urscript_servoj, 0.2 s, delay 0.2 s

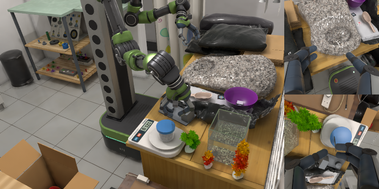R joints 36 29 83 27 -91 130, 567 -527 841, -11 -4 -99, -94 -33 12, 16, tips 0 -17 130, 12 16 131, -12 16 131. L joints 13 -25 135 57 -101 52, 392 140 851, 61 -28 -74, -43 -90 0, 75, tips 0 47 146, 12 -45 147, -12 -45 147. Torso joints 548. Base. Camera 880 -1224 1504, -44 68 -58, 87 48 -10
servoj([0.6235, 0.5067, 1.4443, 0.4670, -1.5890, 2.2705]) # right
rq_move(222) # right
set_thumb([0.000, -0.017, 0.130]) # right
set_index([0.012, 0.016, 0.131]) # right
set_middle([-0.012, 0.016, 0.131]) # right
servoj([0.2261, -0.4347, 2.3578, 0.9933, -1.7614, 0.9149]) # left
rq_move(103) # left
set_thumb([0.000, 0.047, 0.146]) # left
set_index([0.012, -0.045, 0.147]) # left
set_middle([-0.012, -0.045, 0.147]) # left
set_torso([0.548])
set_base([0.000, 0.000, 0.0000])

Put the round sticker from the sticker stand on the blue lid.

servoj([0.6349, 0.4922, 1.4392, 0.4709, -1.5763, 2.2522]) # right
set_thumb([0.000, -0.018, 0.129]) # right
set_middle([-0.012, 0.017, 0.131]) # right
set_thumb([0.000, 0.046, 0.146]) # left
set_index([0.012, -0.045, 0.146]) # left
set_middle([-0.012, -0.046, 0.147]) # left
set_base([0.000, 0.000, 0.0002])
